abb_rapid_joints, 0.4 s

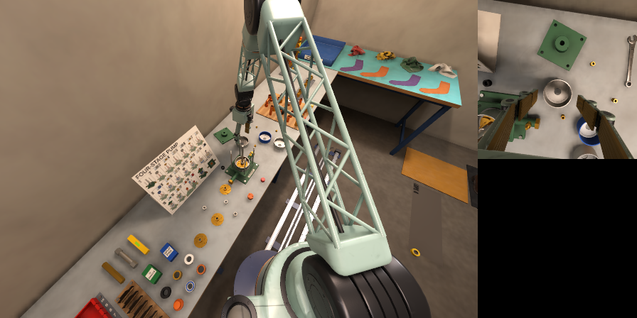R joints -10 63 91 0 26 -44, 862 151 889, 0 0 -100, 82 -58 0, 106. Torso joints 343. Base. Head -2 55. Camera 52 207 1762, 58 -2 -82, -4 -100 0
MoveAbsJ [-10.3,62.6,91.2,0.0,26.1,-44.5], vmax, fine, tool0;
g_MoveTo 105.8;
Set_torso [342.6];
Set_base [0.0,0.0,0.0];
Set_head [-2.2,54.7];

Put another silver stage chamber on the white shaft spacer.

MoveAbsJ [-10.3,64.4,90.4,0.0,25.1,-44.4], vmax, fine, tool0;
